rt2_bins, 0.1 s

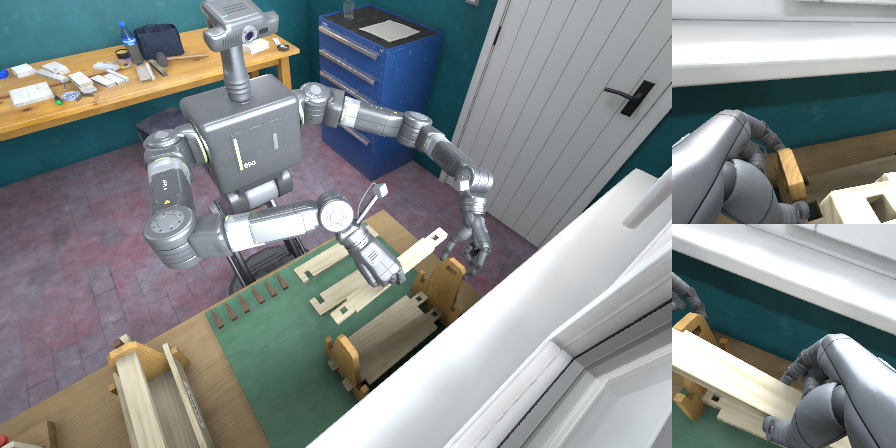R 584 63 243, -1 38 -92, 100 1 0, 19, tips 15 23 124, 15 70 125, 6 45 63, -10 43 56, -22 42 51. L 647 233 203, 2 -66 -75, -100 -2 -1, 34, tips 15 -14 124, 16 -83 125, 6 -45 63, -10 -43 56, -22 -42 51. Base. Camera 831 -284 880, -52 39 -75, 59 81 1

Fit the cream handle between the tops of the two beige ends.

0 138 129 127 128 128 128 243 128 128 128 128 128 128 128 128 128 128 128 128 128 128 128 128 128 128 128 128 128 204 128 128 128 128 128 128 128 128 128 128 128 128 128 128 128 128 128 128
